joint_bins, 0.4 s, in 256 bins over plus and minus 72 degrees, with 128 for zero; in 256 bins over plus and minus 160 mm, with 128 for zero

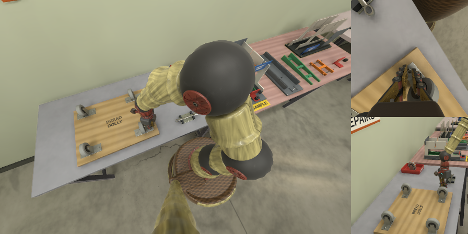R joints -36 -5 35 116 8 31 149, 351 255 56, 0 8 -100, -87 49 4, 12. Torso joints 239. Camera 33 178 799, 41 -13 -91, -29 -96 0

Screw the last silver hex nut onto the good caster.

128 128 128 128 128 128 128 52 128
